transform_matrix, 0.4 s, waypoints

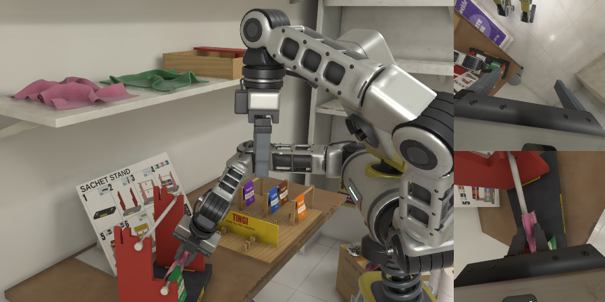R 518 -86 151, 42 -29 -86, -87 15 -47, 20. L 339 219 543, 0 0 -100, 0 100 0, 110. Base. Camera 374 902 774, 3 -95 -31, -100 -4 1
right matrix: -0.266 -0.870 0.415 0.518 -0.944 0.149 -0.293 -0.086 0.193 -0.470 -0.861 0.151; gripper: 0.020
left matrix: -1.000 0.000 0.000 0.339 0.000 1.000 0.000 0.219 0.000 0.000 -1.000 0.543; gripper: 0.110
base: 0.000 0.000 0.000

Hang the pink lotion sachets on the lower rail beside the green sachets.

right matrix: -0.265 -0.869 0.417 0.521 -0.945 0.149 -0.290 -0.087 0.190 -0.471 -0.861 0.146; gripper: 0.017
left matrix: -1.000 0.000 0.000 0.339 0.000 1.000 0.000 0.219 0.000 0.000 -1.000 0.542
